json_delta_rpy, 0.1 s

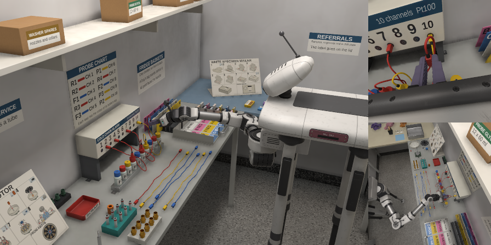R 902 -183 1039, 91 -1 -42, -1 -100 0, 11. Base. Camera 18 1495 1934, 34 -84 -43, -93 -38 0

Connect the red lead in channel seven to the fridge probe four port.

{"arm": {"position": {"x": -4.5, "y": -2.8, "z": -12.0}, "grip": 0.00}}
